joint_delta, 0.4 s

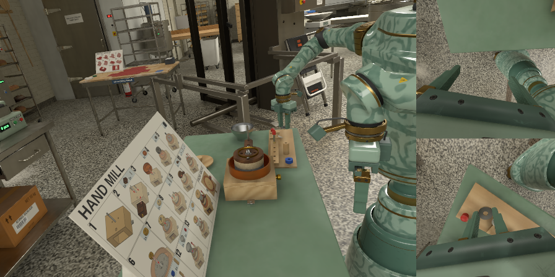R joints 86 85 -112 118 -127 74 -20, 325 -419 52, 0 0 -100, -59 81 0, 29. L joints 116 79 -110 133 127 -106 64, 334 331 220, 0 1 -100, -39 -92 0, 108. Torso joints 377. Base. Camera 582 825 598, 8 -91 -41, -99 -2 -14

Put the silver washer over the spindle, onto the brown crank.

R603372493534514602455494 L500500500500499500500500 B500500500
